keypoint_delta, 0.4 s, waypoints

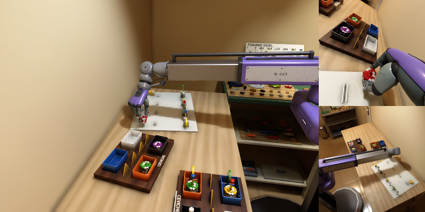R -76 541 925, 11 99 -6, -54 1 -84, 14, tips 15 22 122, 15 68 123, 7 33 80, -8 30 72, -17 31 64. Base. Camera 599, 0 46 89, 100 -1 0

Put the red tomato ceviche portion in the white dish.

R480470424497500491497500502t500502499i500499500m500501502r500500501l500501504 B500500500
